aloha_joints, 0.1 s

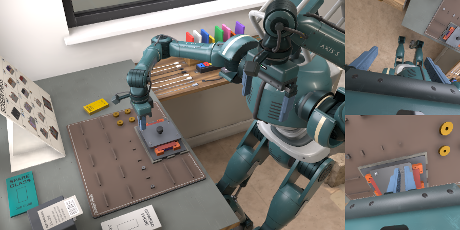R joints 81 61 -76 107 -92 97 -124, 440 -290 78, 0 1 -100, -18 -98 -1, 11. L joints 157 32 -113 83 143 -112 50, 347 176 436, 0 0 -100, 0 -100 0, 110. Torso joints 353. Base. Camera 879 600 936, -42 -65 -64, -83 55 -2
[2.734, 0.561, -1.976, 1.455, 2.497, -1.961, 0.880, 1.00, 1.421, 1.059, -1.327, 1.870, -1.606, 1.694, -2.160, 0.10, 0.353, 0.000, 0.000, 0.000]

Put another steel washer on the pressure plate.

[2.735, 0.561, -1.975, 1.456, 2.497, -1.961, 0.881, 1.00, 1.403, 1.079, -1.333, 1.881, -1.615, 1.679, -2.168, 0.08, 0.353, 0.000, 0.000, 0.000]
